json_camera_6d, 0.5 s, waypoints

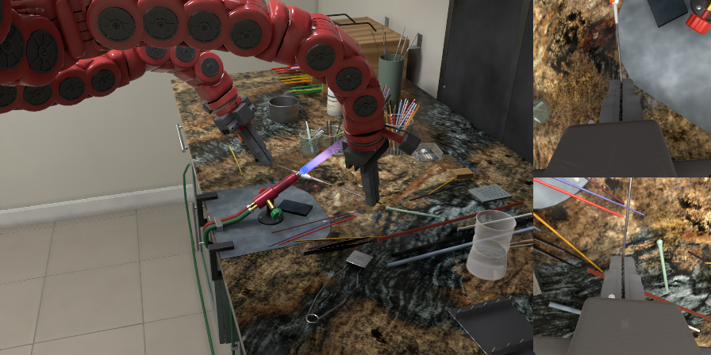R 197 38 1015, 21 74 64, 63 -60 49, 1. L 0 -40 1174, 55 76 35, -61 65 -44, 1. Camera 597, -3 -87 -48
{"right": {"position": [0.197, 0.038, 1.015], "rotation": [-0.749, -0.304, 0.589, 0.630, -0.603, 0.489], "gripper": 0.001}, "left": {"position": [0.000, -0.040, 1.174], "rotation": [0.564, -0.029, -0.825, -0.614, 0.654, -0.443], "gripper": 0.001}}

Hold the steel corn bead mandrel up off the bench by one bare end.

{"right": {"position": [0.197, 0.038, 1.015], "rotation": [-0.749, -0.304, 0.589, 0.630, -0.603, 0.490], "gripper": 0.000}, "left": {"position": [-0.002, -0.041, 1.173], "rotation": [0.564, -0.030, -0.825, -0.613, 0.654, -0.443], "gripper": 0.000}}
